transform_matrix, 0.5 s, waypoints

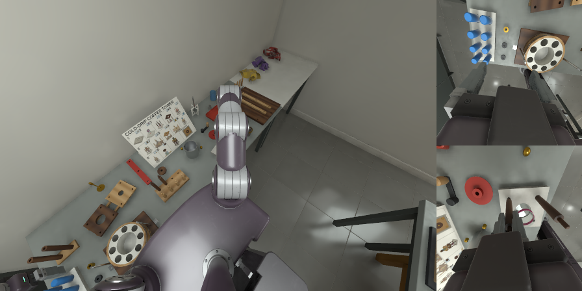R 377 -538 144, 0 0 -100, -95 -31 0, 17. L 323 432 303, 0 0 -100, 0 -100 0, 94. Base. Head -48 58. Camera -11 -52 962, 36 -39 -85, -74 -67 0
right matrix: 0.307 -0.952 0.000 0.377 -0.952 -0.307 0.002 -0.538 -0.002 -0.001 -1.000 0.144; gripper: 0.017
left matrix: 1.000 0.000 -0.002 0.323 0.000 -1.000 0.000 0.432 -0.002 0.000 -1.000 0.303; gripper: 0.094
base: 0.000 0.000 0.000
head: -0.832 1.012

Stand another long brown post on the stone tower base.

right matrix: 0.307 -0.952 0.001 0.377 -0.952 -0.307 0.001 -0.538 -0.001 -0.001 -1.000 0.126; gripper: 0.000
left matrix: 1.000 0.000 -0.001 0.323 0.000 -1.000 -0.001 0.432 -0.001 0.001 -1.000 0.303
